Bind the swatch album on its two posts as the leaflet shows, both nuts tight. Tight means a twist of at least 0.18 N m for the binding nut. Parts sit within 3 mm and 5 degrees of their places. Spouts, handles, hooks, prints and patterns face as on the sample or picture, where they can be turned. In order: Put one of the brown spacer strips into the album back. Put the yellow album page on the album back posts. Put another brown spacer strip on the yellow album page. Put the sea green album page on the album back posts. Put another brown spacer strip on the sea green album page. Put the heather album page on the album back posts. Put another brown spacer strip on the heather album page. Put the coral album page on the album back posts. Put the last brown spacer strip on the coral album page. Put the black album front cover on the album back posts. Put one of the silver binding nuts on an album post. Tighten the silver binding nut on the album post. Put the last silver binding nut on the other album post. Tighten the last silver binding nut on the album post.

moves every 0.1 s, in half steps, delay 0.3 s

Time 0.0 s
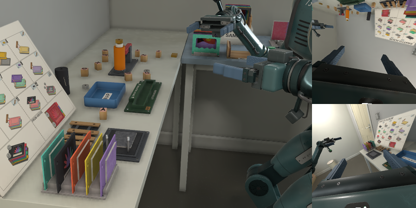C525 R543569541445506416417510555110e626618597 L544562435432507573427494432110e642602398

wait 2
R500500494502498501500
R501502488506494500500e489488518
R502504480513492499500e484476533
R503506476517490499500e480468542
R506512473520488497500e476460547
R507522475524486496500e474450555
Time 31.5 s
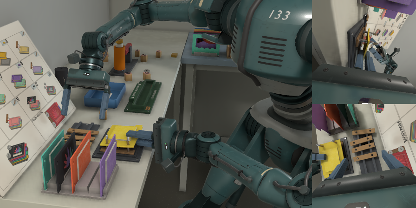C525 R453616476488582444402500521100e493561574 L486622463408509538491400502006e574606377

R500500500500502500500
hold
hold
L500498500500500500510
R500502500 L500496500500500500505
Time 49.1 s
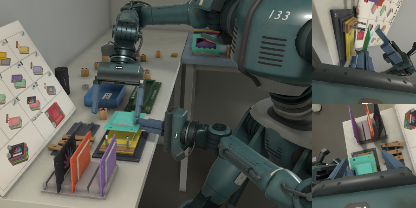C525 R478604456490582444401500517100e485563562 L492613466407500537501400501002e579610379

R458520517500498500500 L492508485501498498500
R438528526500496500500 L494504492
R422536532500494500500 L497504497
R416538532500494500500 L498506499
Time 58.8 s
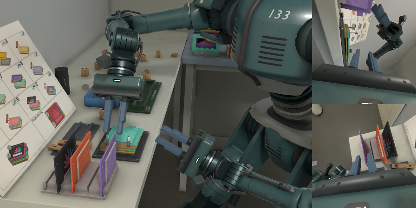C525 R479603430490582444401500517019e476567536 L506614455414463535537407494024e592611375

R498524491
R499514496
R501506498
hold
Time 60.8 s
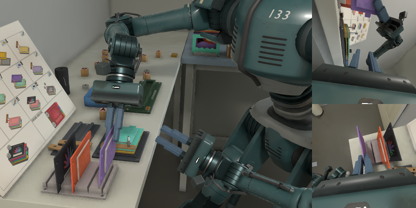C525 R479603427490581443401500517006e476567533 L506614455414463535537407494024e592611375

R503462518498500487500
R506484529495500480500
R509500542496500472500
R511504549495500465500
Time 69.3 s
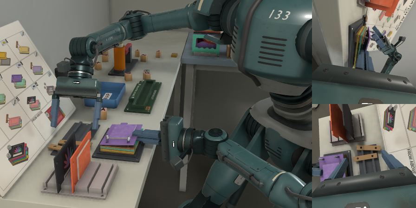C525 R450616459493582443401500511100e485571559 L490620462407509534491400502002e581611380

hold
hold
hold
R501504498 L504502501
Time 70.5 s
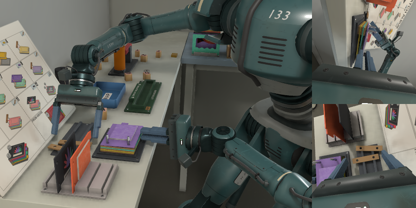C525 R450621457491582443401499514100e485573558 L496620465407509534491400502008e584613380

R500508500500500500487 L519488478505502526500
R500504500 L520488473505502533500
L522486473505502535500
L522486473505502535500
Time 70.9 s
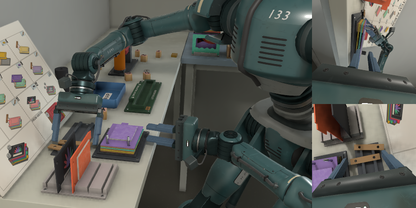C525 R450626457491582443401500514100e485575557 L499619464406500535500400501024e590614380

L521486477506502531500
L516488482504502524500
R500498500 L510492488503502518500
R500484500 L504496495
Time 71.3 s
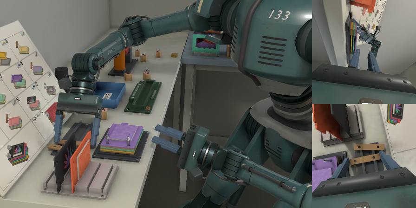C525 R450626457491582443401500514089e485575557 L504616457410476535525403497024e596614378

R500464500e495482503
R509440498e494472507 L502498501
R520428497
R541444495
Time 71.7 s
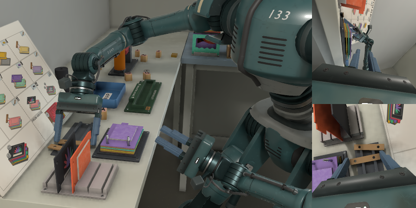C525 R450625457491582443401500514089e485575557 L506614455414463536537407494024e595613376

R565470491500502500500
R586488489
R595496488500502500500
R586502489
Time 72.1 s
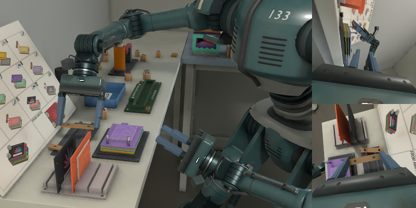C525 R455612457491582443401499514089e485569559 L506614455414463536537407494024e595613376

R571506491
R547510495
R524512496
R509512498
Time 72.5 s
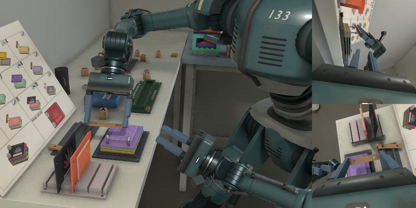C525 R474611454490582444401499516089e486570560 L506614455414463536537407494024e595613376

R502510499
R500506500
hold
R500500500500502500500
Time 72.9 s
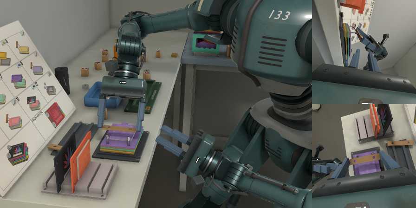C525 R480613453490582444401499516089e486572560 L506614455414463536537407494024e595613376

hold
R500500500
hold
R497500495
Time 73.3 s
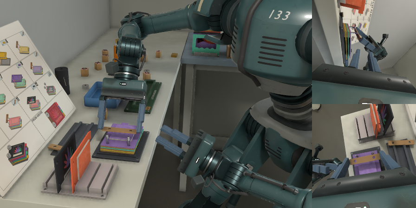C525 R480614453490582444401499517089e486572560 L506614455414463536537407494024e595613376

R496502491
R496502484
R495502480
R496502484
R498502493
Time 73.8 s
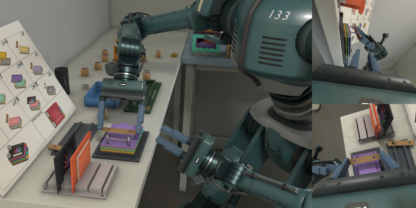C525 R480614452490582444401499517089e485573559 L506614455414463536537407494024e595613376

R499504498
R498508499
R500514500
R500518500
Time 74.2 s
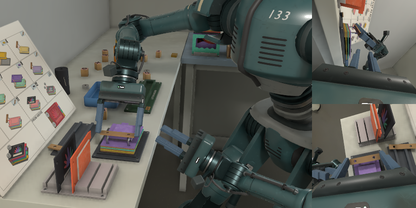C525 R479614449490582444401499517089e484574556 L506614455414463535537407494024e595613376

R502522501
R502526501
R501524502
R499524502 L498502499
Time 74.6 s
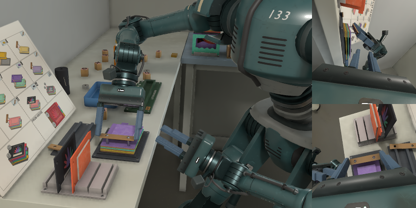C525 R479617449490582444401499517089e485575556 L506614455414463536537407494024e595613376

R499506498
hold
hold
R500502500500500500510
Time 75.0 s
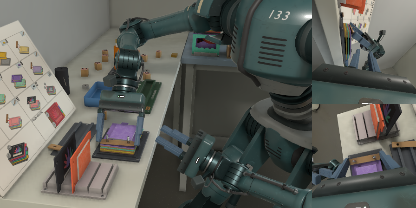C525 R479621449490582443401500517089e485576556 L506614455414463536537407494024e595613376

hold
hold
hold
R500496500
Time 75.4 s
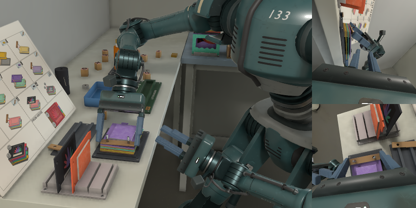C525 R479621449490582443401500517090e485576556 L506614455414463536537407494024e595613376

R500484500e496486501
R498466499
R498438499
R498416499
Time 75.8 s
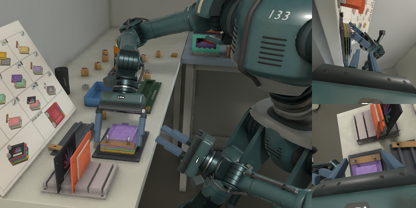C525 R479621449490582443401500517099e485576556 L506614455414463536537407494024e595613376

R493418494
R484436483500500500460
R464464465500500500460
R448486450500500500460
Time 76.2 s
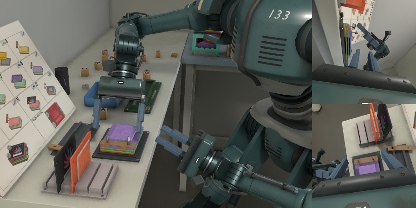C525 R479609449490582443401500517099e483571555 L506614455414463536537407494024e595612376

R441498446500500500460
R446500449500500500460
R460500464500500500460
R479502479499500502463
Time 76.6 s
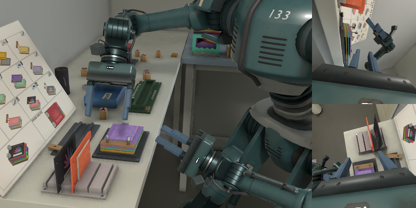C525 R472600442490582443401500517075e480569548 L506614455414463535537407494024e595612376

R490502493
hold
R500500500
hold
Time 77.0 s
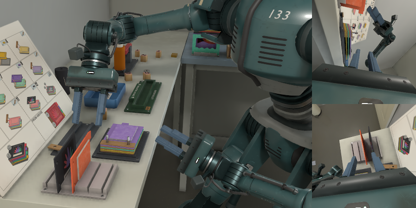C525 R463600434490582444401500516039e477569539 L506614455414463535537407494024e595612376

hold
R501504498
R501510496
R504518495501500498500
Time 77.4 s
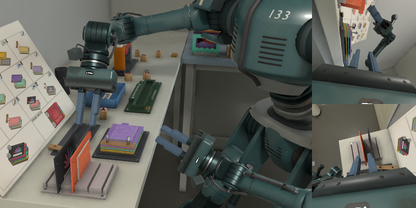C525 R463600434490582443401499517020e477569539 L506614455414463536537407494024e595612376

R504524493
R501528490
R499532487
R499532487e500508492
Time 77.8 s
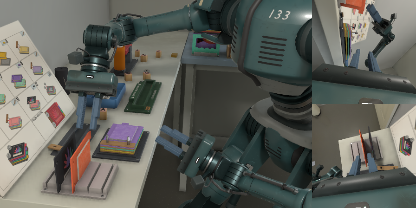C525 R463602433491582444401500517020e477570538 L506614455414463536537407494024e595612376

R499530487
R498522491
R499516496
hold
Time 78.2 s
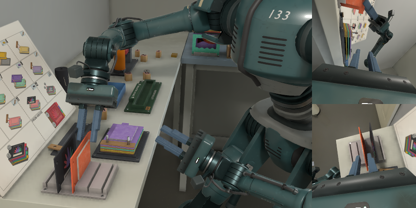C525 R463609431491582444401500517020e478573536 L506614455414463536537407494024e595613376

R501502498
R501500498500500500487
hold
hold
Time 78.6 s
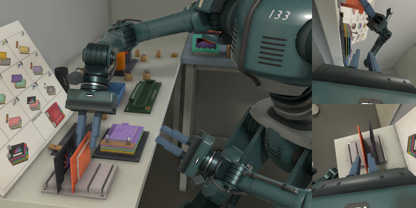C525 R463612430491582444401500517020e478574535 L506614455414463536537407494024e595613376

hold
R500498500
R500490500
R500478500
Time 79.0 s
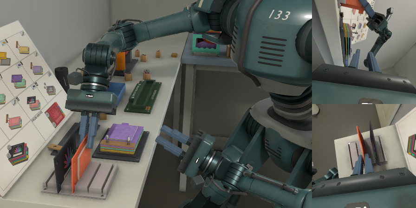C525 R463612429491582444401500517007e478574535 L506614455414463536537407494024e595613376

R500456500
R500438500
R500422500
R500416500
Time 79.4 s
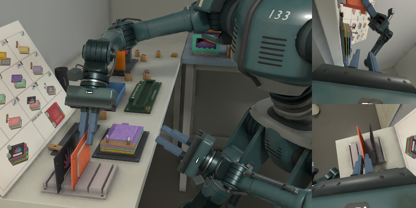C525 R463609429491582444401500517007e477573535 L506614455414463536537407494024e595613376

R501424502499500498500
R504440507500500494500
R512462518498500487500
R520482526497500480500
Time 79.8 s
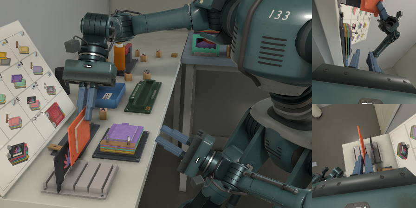C525 R463592429491582443401500517007e476567534 L506614455414463536537407494024e595613376

R527498537496500472500
R533504545495500467500
R536506550494500463500
R536506550494500463500 L500496500499500502500
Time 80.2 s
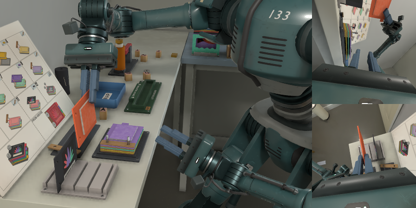C525 R467585434500581442402512516007e476564536 L506614455414463536537407494024e595613376

R536506550494500463500 L499490498500500506500
R536504550494500463500 L497484497502500509500
R536502550494500463500 L494476498502500513500
R536502550494500463500 L492468498503500518500
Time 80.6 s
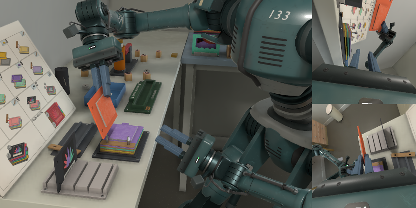C525 R474586445521576438409538515007e479567547 L506613455414462536538408494024e595613376

R534504549494500463500 L491464495502500521500
R532502547495500467500 L491464495502500521500
R527502537495500474500 L493466496503500520500
R518500526497500480500 L493466496503500518500
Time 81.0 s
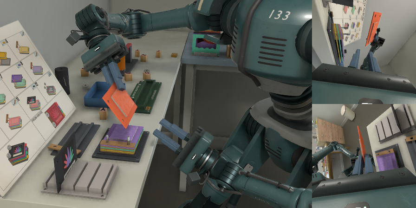C525 R482587455541564435423562513007e484570558 L505608454419452535548413492024e593612376

R510500515499500487500 L495472496504500516500
R504500507500500494500 L497480497502500513500
L499488498
L498494499e490494497
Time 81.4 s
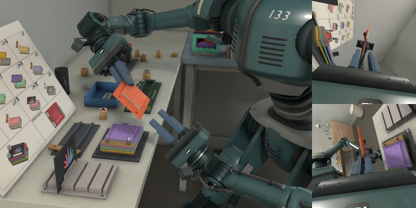C525 R487587463551554433435576511007e490571566 L504600453427441533560421490024e588612377

Le492496498
L500500500
L500502500500500500500
hold
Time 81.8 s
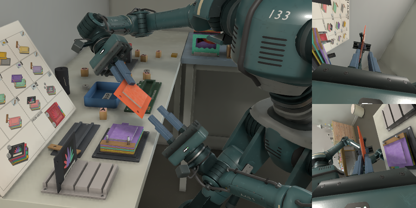C525 R487587463552553433437577511007e490571567 L503598453430437533564423490024e586611377

L500500500500500500491
L496500501502502501500
L491498504
L484498506504502501500
L477496506506502502500
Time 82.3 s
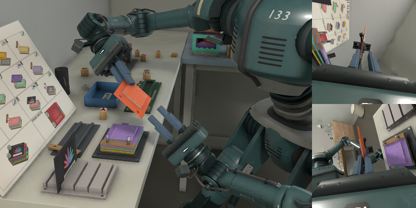C525 R487587463552553433437577511007e490571567 L503598453430437533564423490020e586611377

L477490508506502502500
L479486509
L484488506
L489492503
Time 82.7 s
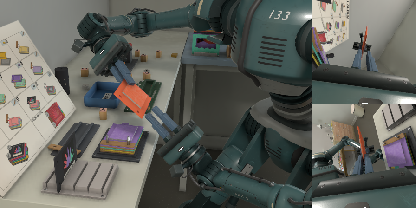C525 R487587463552553433437577511007e490571567 L500598454431435532564424487015e583611379

L495496503
hold
hold
L500500500500500500485
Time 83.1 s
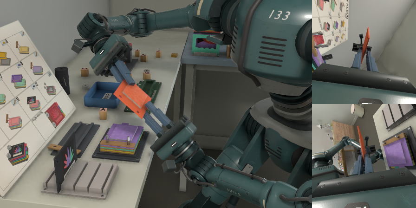C525 R487587463552553433437577511007e490571567 L496595455431435532564425485015e580612381

hold
hold
hold
R502500501500500500517
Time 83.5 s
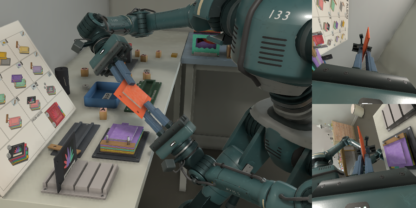C525 R487587463552553433437577511007e490571567 L496595455431435532564425485007e580612381

hold
R500500500
hold
L502502501
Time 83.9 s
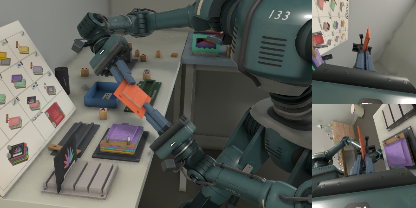C525 R487587463552553433437577511015e490571567 L496595455431435532564425485002e580612381

R493494509 L507506498
R487486517 L512510495
R478480525499500502500 L517516492
R475480528501500504500 L519520491
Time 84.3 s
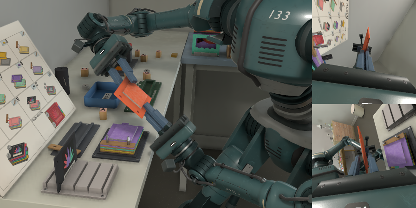C525 R487587463552553433437577511024e490571567 L496595455431435532564425485002e580612381

R481492517501500511500 L511518497500500494500
R487506501503500518500 L501514504498500487500
R494518490504498522500 L490514512495500480500
R496526484505498526500 L484516518493500473500
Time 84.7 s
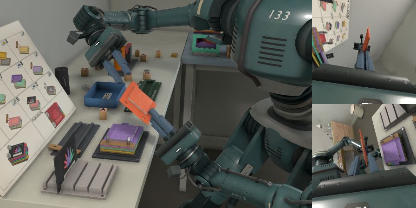C525 R483583469551554433435575511024e491569570 L500599454431435532564424485002e582612380

R497528482504500530500 L481518522493498467500
R495528482505500533500 L483520524491498464500e515508506
R494528484506500531500 L483520524491500464500
R494528484506500531500 L483520524491500464500
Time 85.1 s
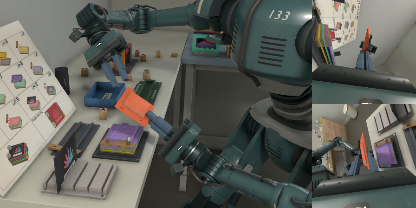C525 R481587466541564435422562513024e491568569 L497602457421449534550414489002e585613379

R497528482506500531500 L485520525493500465500
R495526482504500530540e493494494 L485518523493500465500
R494526484504500530540e494496492 L486516521492500469500
R494524484504500530540 L489516518493500475500
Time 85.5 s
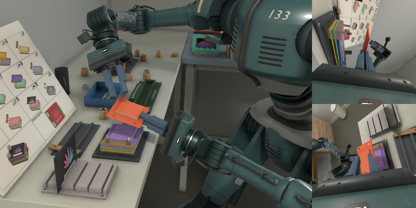C525 R480594463524575438410541515024e490568567 L493606462410475536525403495002e589615382

R495526482506500531540 L493520510495500482500
R495524482506500529540 L495520505497500489500
R496520486503500526540 L498516501
R497514489502500521540 L500512500
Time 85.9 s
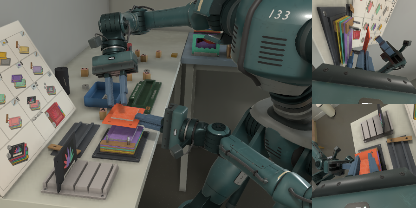C525 R479599459506580441403520516024e488568565 L491610466407496537504400499002e585615384

R498510493502500513540
R497506497500500506540
R498502499499500502540
R500500500500500500534 L500500500
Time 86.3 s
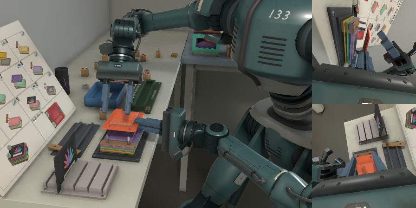C525 R478603456492582443401501516052e487570562 L491613467407499537501400500002e584615384

hold
hold
hold
hold
